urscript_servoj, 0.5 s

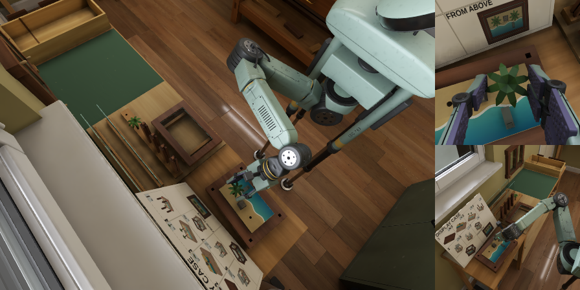R joints 62 109 -74 134 -100 92 96, 671 8 115, 52 -20 -83, -36 -93 0, 51. Torso joints 596. Base. Camera 878 69 894, -30 -27 -91, -76 64 7
servoj([1.0751, 1.8938, -1.2972, 2.3395, -1.7392, 1.5974, 1.6699])
rq_move(146)
set_torso([0.596])
set_base([0.000, 0.000, 0.0000])

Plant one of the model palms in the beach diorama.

servoj([1.0723, 1.8834, -1.3260, 2.3516, -1.7660, 1.5874, 1.6836])
rq_move(149)
set_base([0.000, 0.000, -0.0003])
